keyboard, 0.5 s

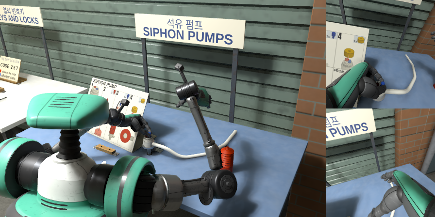R 94 527 1132, -32 71 63, 90 1 44, 96, tips 15 -12 123, 21 106 124, 4 106 125, -13 107 122, -28 104 102. L -92 673 1148, 67 72 -17, -26 0 -97, 1, tips 15 -35 125, 16 -59 126, 7 -44 68, -10 -41 60, -22 -40 54. Base. Camera 786, -2 44 90, 100 4 0

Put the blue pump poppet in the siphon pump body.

L> f7 x1
